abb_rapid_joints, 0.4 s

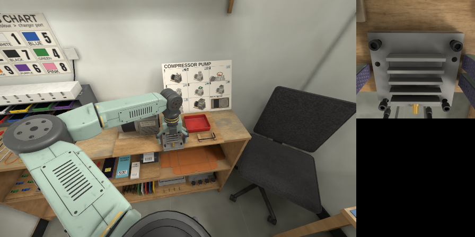R joints -49 102 93 116 81 82 -64, 659 -72 18, 0 0 -100, -4 -100 0, 114. Torso joints 619. Base. Head -11 42. Camera 238 -16 554, 72 -15 -67, -20 -98 0
MoveAbsJ [-48.7,102.0,93.4,116.3,80.6,81.8,-64.4], vmax, fine, tool0;
g_MoveTo 113.8;
Set_torso [618.7];
Set_base [0.0,0.0,0.0];
Set_head [-11.3,42.4];

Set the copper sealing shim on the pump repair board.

MoveAbsJ [-49.2,104.7,89.4,115.6,76.4,84.3,-63.5], vmax, fine, tool0;
